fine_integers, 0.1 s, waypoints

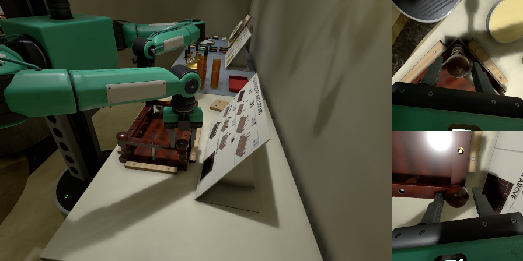R 638 -159 107, 0 0 -100, 87 49 0, 53. L 371 60 108, 0 0 -100, 62 79 0, 53. Base. Camera 844 -610 514, -28 76 -58, 93 37 5
63836,-15910,10734,15813,27124,16,5311,37137,5968,10788,-10212,-29695,-33,5307,0,0,0

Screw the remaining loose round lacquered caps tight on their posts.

63836,-15910,12734,15657,27201,60,5311,37137,5968,13788,-10078,-29775,-8,5307,-7,5,2
